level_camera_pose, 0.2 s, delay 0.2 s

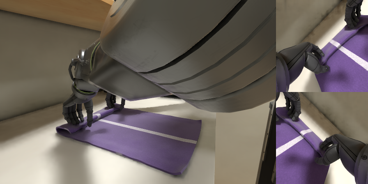R -91 189 569, -4 100 -8, -94 -2 33, 34, tips 13 16 105, 18 63 105, 3 63 105, -11 63 102, -23 64 91. L -169 191 433, 4 100 8, 79 2 -61, 33, tips 12 -16 104, 18 -62 105, 3 -63 105, -10 -63 102, -23 -65 92. Base. Camera 220, 0 22 97, 100 1 0
R477547392496600492406498533034t500500500i500500500m500500500r500500500l500500500 L458548358504600508579502439033t500500500i500500500m500500500r500500500l500500500 B500500500

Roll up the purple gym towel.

R473541395507599489406510533034m500501500 L453541361513599501578490438033
